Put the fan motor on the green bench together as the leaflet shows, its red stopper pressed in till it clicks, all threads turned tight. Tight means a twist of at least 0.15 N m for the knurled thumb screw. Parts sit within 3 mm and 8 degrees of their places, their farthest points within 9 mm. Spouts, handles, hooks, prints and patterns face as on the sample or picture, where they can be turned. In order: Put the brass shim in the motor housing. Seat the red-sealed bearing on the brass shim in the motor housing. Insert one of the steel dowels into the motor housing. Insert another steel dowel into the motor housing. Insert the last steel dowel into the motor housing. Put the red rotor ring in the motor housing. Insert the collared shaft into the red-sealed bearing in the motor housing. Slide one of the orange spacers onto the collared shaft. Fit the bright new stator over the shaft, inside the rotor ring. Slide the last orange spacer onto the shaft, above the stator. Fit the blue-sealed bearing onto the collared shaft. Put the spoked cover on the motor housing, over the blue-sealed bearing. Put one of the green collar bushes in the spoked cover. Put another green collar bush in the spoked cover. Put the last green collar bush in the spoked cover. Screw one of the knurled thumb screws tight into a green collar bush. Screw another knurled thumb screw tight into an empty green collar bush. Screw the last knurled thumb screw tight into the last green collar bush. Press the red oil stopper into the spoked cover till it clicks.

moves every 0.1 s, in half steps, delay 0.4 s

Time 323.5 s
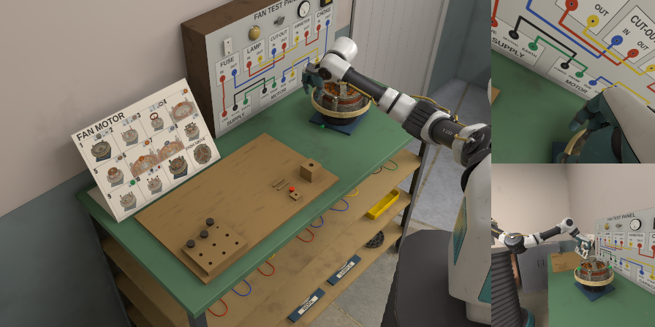C542 R546732592500600500446500584018t515524625i515570626m506543574r490540565l479539558e613706514

R431514406499462502500
R430514408499462502500
R431516410499462502500
R432516409499462502500
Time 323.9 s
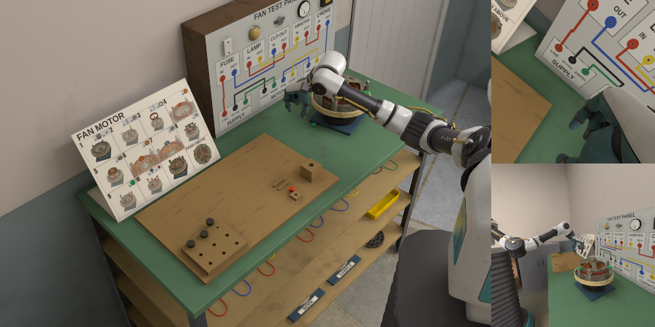C542 R532736573499600500425499566020t515522624i515571625m506543574r490540566l478539559e611712510

R430514408499462502500
R432514409501462503500
R430514408501462503500
R431516406499462502500
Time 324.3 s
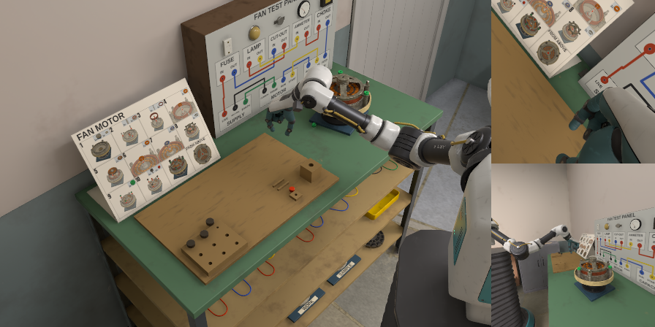C542 R516740553498600499409499541020t515522624i515571625m506543574r490540566l478539559e602720503

R432514409499462502500
R432516409501462503500
R432514409501462503500
R433514407502462501500
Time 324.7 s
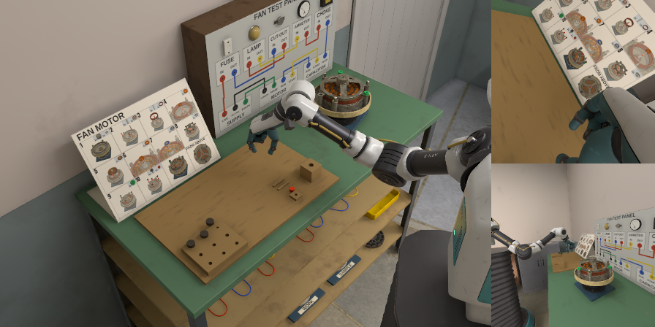C542 R502744534497600499401498515020t515522624i515571625m506543574r490540566l478539559e590725493

R432514409502462501500
R432516409501462503500
R432514409501464503500
R437512415501466503500
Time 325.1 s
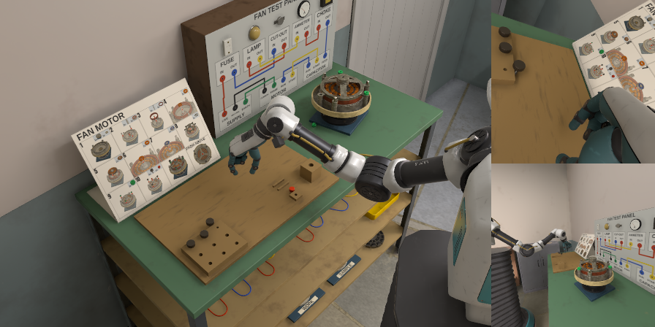C542 R487748515497600498401497488020t515522624i515571625m506543574r490540566l478539559e576726482

R442510422501468503500
R459508444501476503500
R475504464501486503500
R490500482500494500500
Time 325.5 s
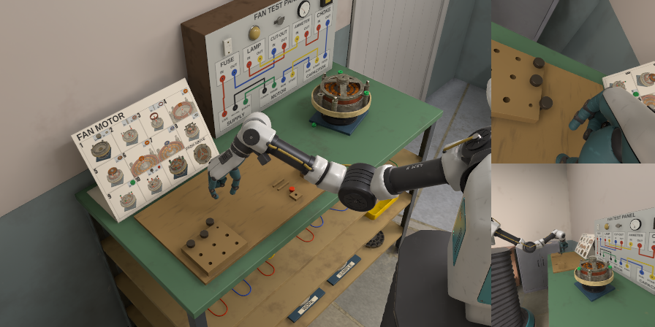C542 R473751497497600498408496462020t515522624i515571625m506543574r490540566l478539559e563722471

R498496492500498500500
hold
hold
hold
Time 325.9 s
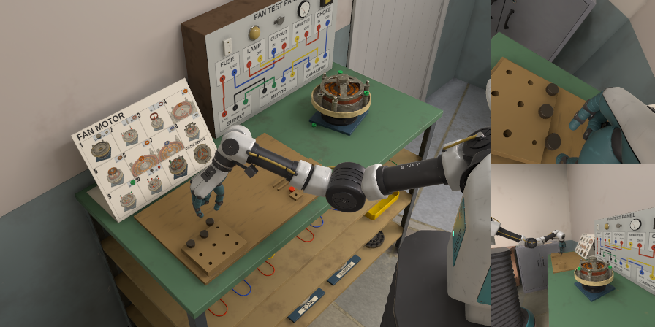C542 R464754485496600497416495446020t515522624i515571625m506543574r490540566l478539559e555715465

R504506498
R507518497
R509528496
R508528495
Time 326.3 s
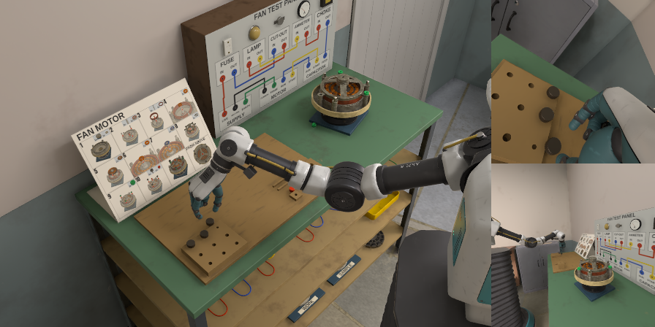C542 R464754484496600497416495445020t515522624i515571625m506543574r490540566l478539559e554714464

R505524496
R502518497
R502510497
hold
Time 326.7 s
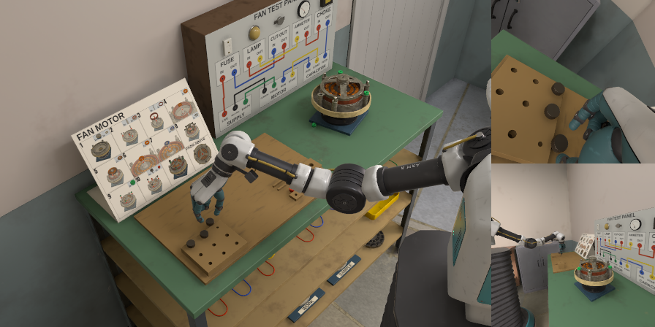C542 R465758484496600497416495446020t515522624i515571625m506543574r490540566l478539559e555715464

hold
Rt500506500i499496500
hold
Rt500506500i500495500
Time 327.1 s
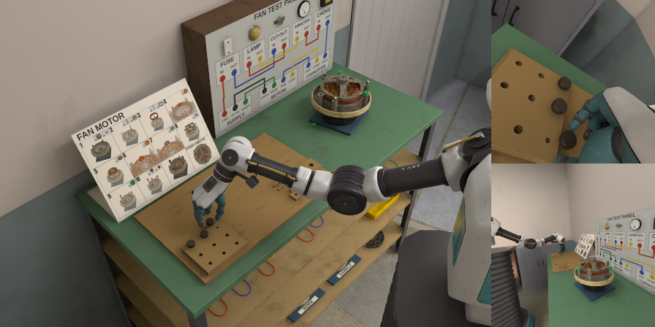C542 R465762484496600497416495446020t515522624i515571625m506543574r490540566l478539559e556716464

Rt500505500i500495500
Rt500505500i500495500
Rt500504500i500495500
Rt500503499i501496499
Rt501508497i502491497m500500498r500500498l501500498
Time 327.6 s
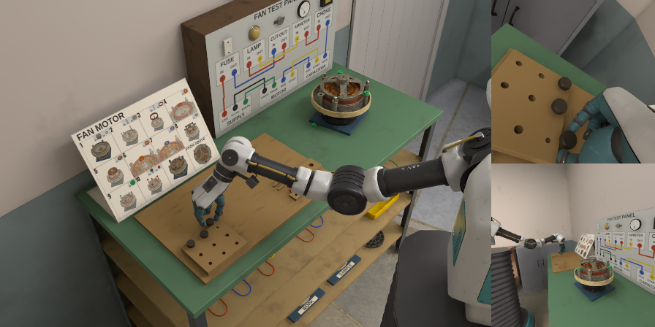C542 R465762484496600497416495446012t515528625i515567625m506543574r490540566l478539559e556716464

Rt501514495i502486495m500500497r500500497
Rm500500497r500500497l501500497
Rt501515496m500500497r500500497
Rt501514496m500500497r500500497l500500498
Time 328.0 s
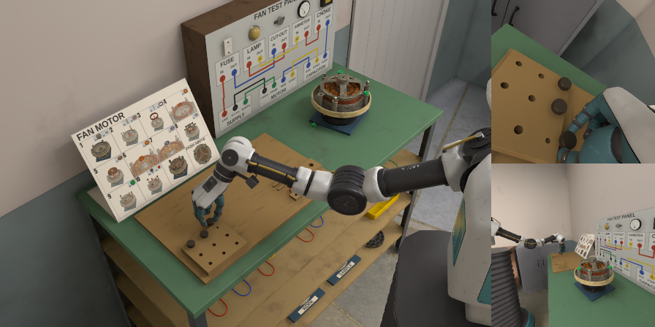C542 R465762484496600497416495446009t515530625i515565626m506543574r490540566l478539559e556717464

Rm500500497r500500497l500500498
hold
Rm500500497r500501497l500501498
Rt501511497i502490497r500500498
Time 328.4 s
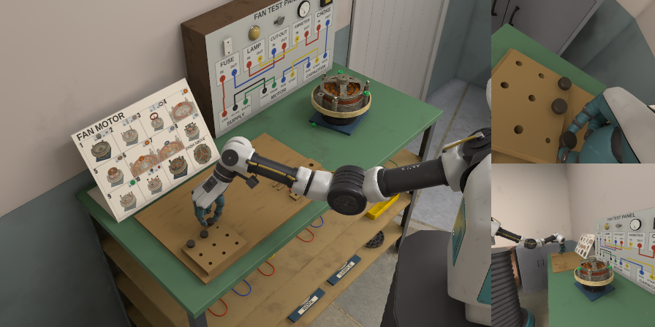C542 R465762484496600497416495446008t515531624i515563625m507544570r490540562l479539556e556717464

Rt500504499i500497499m500500501r500500501l501500500
Rt500499500i500501500l500499501
Rt500497500i500503500
Rt500495500i500504500
Rt500493500i500506500m500500502r500500502l500500502
Ri500504500m500499503l500500503
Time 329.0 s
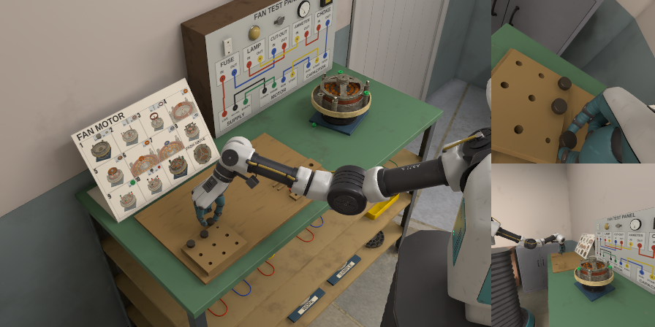C542 R465762484496600497416495446008t515531624i515564625m507544566r490540559l479540553e556717464

Rt500497500m500499504r500500502l500500503
Rm499500504r500500502l500500503
Rr500500502
Rr500500502
